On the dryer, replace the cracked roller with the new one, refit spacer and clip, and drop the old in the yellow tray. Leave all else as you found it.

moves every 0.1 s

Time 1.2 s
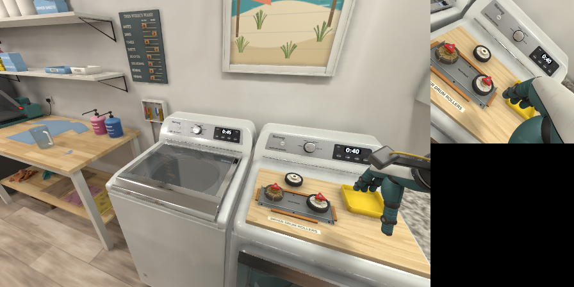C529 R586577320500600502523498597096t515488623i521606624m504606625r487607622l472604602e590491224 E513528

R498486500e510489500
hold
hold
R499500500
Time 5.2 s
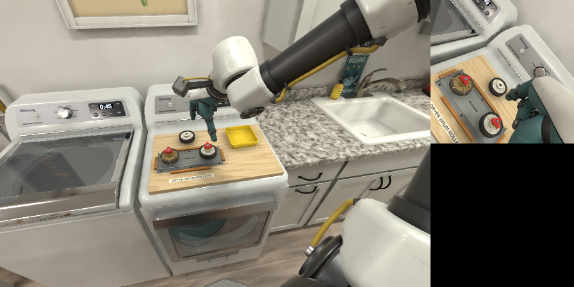C541 R491574355498600501446498584072t515488623i515606624m506544575r490540566l478539560e562486292 E467540

B508481543
B505488527
B502496510
hold
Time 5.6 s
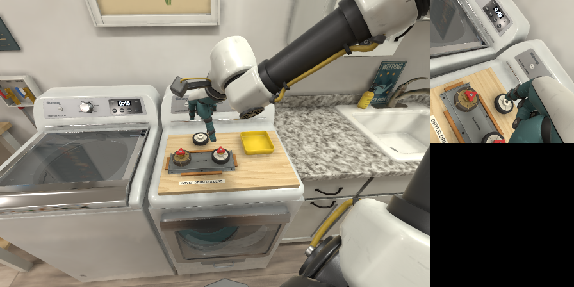C541 R491574354499600501446498584072t515488623i515606624m506544575r490540566l478539560e562485290 E467540

hold
hold
hold
hold
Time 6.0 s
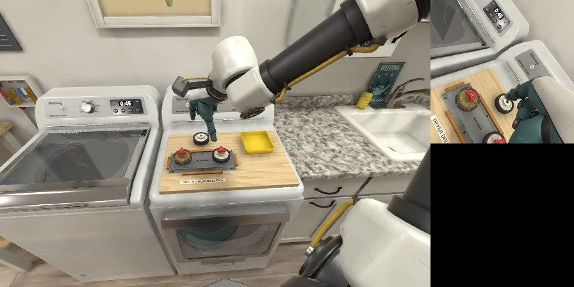C541 R492574355499600502446498584072t515488623i515606624m506544575r490540566l478539560e564486293 E467540

hold
hold
hold
hold
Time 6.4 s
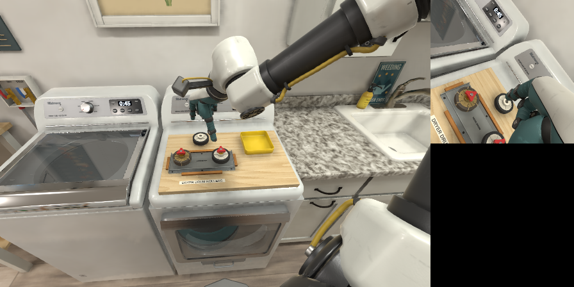C541 R491574355499600502446498584072t515488623i515606624m506544575r490540566l478539560e564486292 E467540

hold
R501498503501498502500t500506502i500494502
R502497507501495504500t500512501i500489501
R504496512502492506500t500511501i500488501
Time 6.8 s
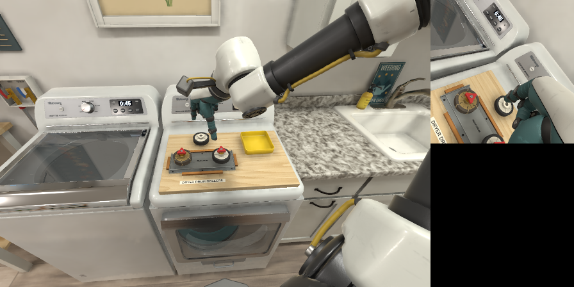C541 R492574356496600502443496582062t515494625i515599626m506544575r490540566l478539560e569490295 E467540

R506495515503490507500t500511500i500489500
R507496516504489508500t500510500i500488500
R507498517505490509500t500511500i500488500
R507502516506491509500t500511500i500489500
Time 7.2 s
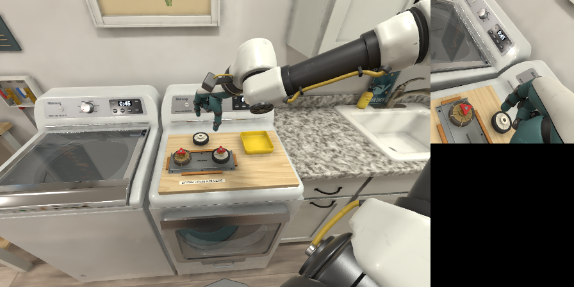C541 R494573363484599506433485573041t515508625i515583626m506544575r490540566l478539560e583504300 E467540

R507505517507491509500t500510500i500488500
R508508517507491509500t500510500i500489500
R508510517507492509500t500509500i500495500
R506514516508493509500t500503499i500494499
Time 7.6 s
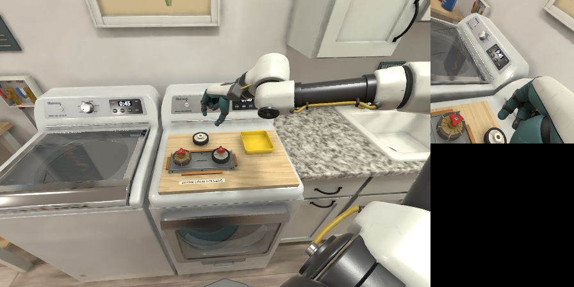C541 R498576370471595512428470562022t515520625i516571626m506544575r490540566l478539560e596529305 E467540

R504517516508493508500t502521495i503476493m500500497r500500498l501500498
R502521515509494508500t500505499i500495499m500500499r500500499l501500499
R499524514509494509500t501519495i502485495m500500498r500500498l500500498e503578499
R496529513510495510500t499492502i498513503m500500502r500500501l500500501
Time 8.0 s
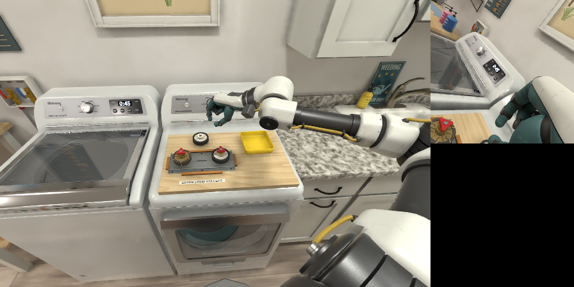C541 R499583376460590519427456553004t516532622i517558623m506544573r490540565l479539559e600558306 E467540

R493532511510496509500
R488535508510497509500
R483535505509497508500
R479535502509498508500
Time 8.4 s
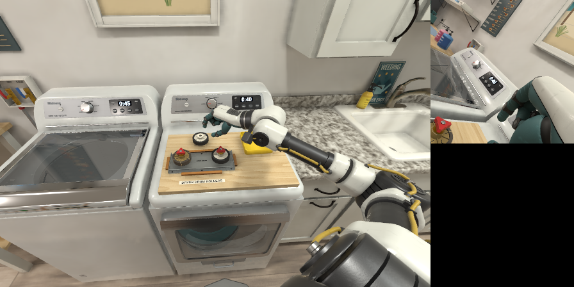C541 R495598381446579529432439540016t515525624i515568625m506544575r490540566l479539560e593590302 E467540

R477533499508498507500
R475530497507498506500
R475525496506499505500
R480518495505500504500
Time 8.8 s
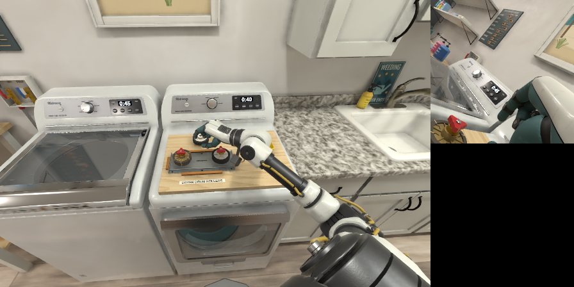C541 R485610381438571535437429532017t515524624i515568625m506544575r490540566l479539560e578612296 E467540

R485512495503500503500
R492505497
hold
hold
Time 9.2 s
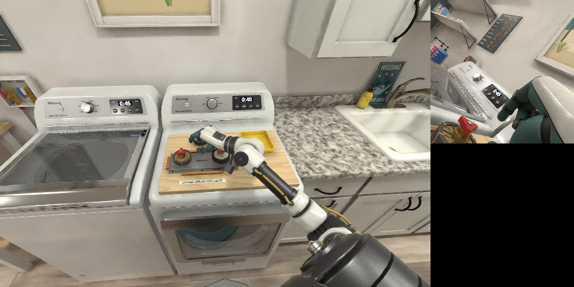C541 R481614380437568537439427530017t515524624i515568625m506544575r490540566l479539560e573617294 E467540

hold
hold
R499497498
hold
R499497498
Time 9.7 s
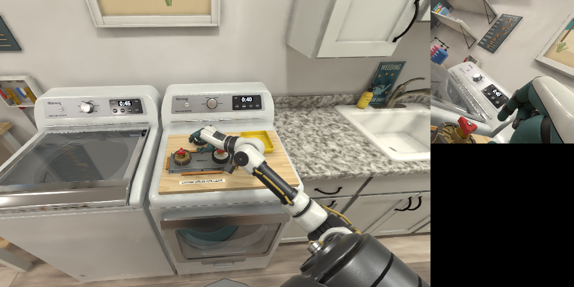C541 R481613380437568537439427530017t515524624i515568625m506544575r490540566l479539560e574617294 E467540

R499498499
hold
hold
R491503499501499500500
R483508499
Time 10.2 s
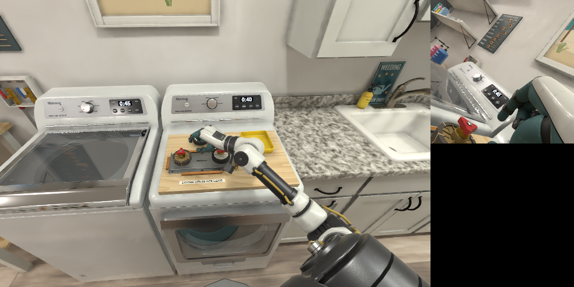C541 R481614380436568537439427530017t515524624i515568625m506544575r490540566l479539560e572618294 E467540

R477512499500499501500
R476513499500499501500
R480511500
R486509500
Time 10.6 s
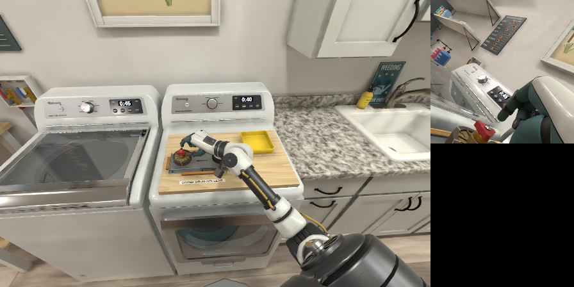C541 R472619380435567536439426529017t515524624i515568625m506544575r490540566l479539560e560625292 E467540

R490507501
R492506502
R495503501
hold
